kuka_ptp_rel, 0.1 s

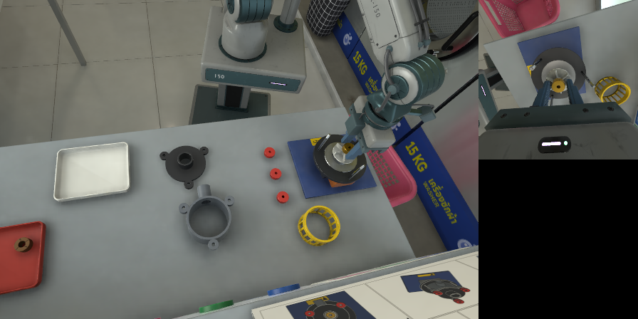R joints -22 25 12 96 -5 60 -63, 499 261 928, 0 1 -100, 99 13 0, 33. Torso joints 416. Camera 844 -38 1463, -46 7 -88, -6 99 11

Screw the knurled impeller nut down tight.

PTP_REL {A1 1.99, A2 0.11, A3 2.59, A4 0.26, A5 -1.23, A6 -0.19, A7 -10.96}
